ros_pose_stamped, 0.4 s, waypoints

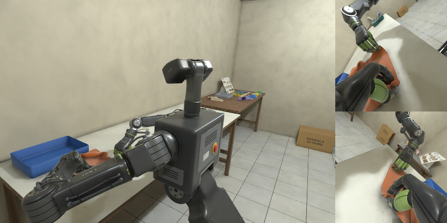R 436 -42 849, 0 7 -100, -7 99 7, 2, tips 16 41 123, 21 58 125, 4 57 125, -13 54 122, -28 56 109. L 408 167 815, 2 -4 -100, -13 99 -4, 18, tips 16 -37 121, 21 -68 124, 4 -71 124, -13 -71 122, -28 -73 110. Base. Camera -318 694 1438, 53 -81 -27, -83 -56 5
right_pose: {position: {x: 0.4361, y: -0.0423, z: 0.8492}, orientation: {x: -0.035, y: 0.999, z: 0.036, w: 0.003}}
right_gripper: {position: 0.0019}
right_thumb: {thumb_x: 0.0157, thumb_y: 0.0406, thumb_z: 0.1227}
right_index: {index_x: 0.0209, index_y: 0.0581, index_z: 0.1249}
right_middle: {middle_x: 0.0039, middle_y: 0.0569, middle_z: 0.1248}
right_ring: {ring_x: -0.0126, ring_y: 0.0536, ring_z: 0.1219}
right_little: {little_x: -0.0279, little_y: 0.0556, little_z: 0.1093}
left_pose: {position: {x: 0.4079, y: 0.1667, z: 0.8149}, orientation: {x: -0.066, y: 0.998, z: -0.020, w: 0.007}}
left_gripper: {position: 0.0179}
left_thumb: {thumb_x: 0.0164, thumb_y: -0.0368, thumb_z: 0.1207}
left_index: {index_x: 0.0211, index_y: -0.0683, index_z: 0.1241}
left_middle: {middle_x: 0.0045, middle_y: -0.0712, middle_z: 0.1239}
left_ring: {ring_x: -0.0126, ring_y: -0.0707, ring_z: 0.1218}
left_little: {little_x: -0.0278, little_y: -0.0728, little_z: 0.1096}
base: {forward: 0.0000, left: 0.0000, turn_left: 0.000}

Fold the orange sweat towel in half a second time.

right_pose: {position: {x: 0.4363, y: -0.0424, z: 0.8493}, orientation: {x: -0.035, y: 0.999, z: 0.036, w: 0.004}}
right_gripper: {position: 0.0000}
right_thumb: {thumb_x: 0.0158, thumb_y: 0.0468, thumb_z: 0.1206}
right_index: {index_x: 0.0207, index_y: 0.0539, index_z: 0.1236}
right_middle: {middle_x: 0.0040, middle_y: 0.0554, middle_z: 0.1243}
right_ring: {ring_x: -0.0126, ring_y: 0.0534, ring_z: 0.1218}
right_little: {little_x: -0.0278, little_y: 0.0556, little_z: 0.1093}
left_pose: {position: {x: 0.4074, y: 0.1652, z: 0.8127}, orientation: {x: -0.066, y: 0.998, z: -0.017, w: 0.006}}
left_gripper: {position: 0.0000}
left_thumb: {thumb_x: 0.0164, thumb_y: -0.0435, thumb_z: 0.1195}
left_index: {index_x: 0.0206, index_y: -0.0592, index_z: 0.1229}
left_middle: {middle_x: 0.0045, middle_y: -0.0640, middle_z: 0.1239}
left_ring: {ring_x: -0.0126, ring_y: -0.0637, ring_z: 0.1218}
left_little: {little_x: -0.0278, little_y: -0.0657, little_z: 0.1096}
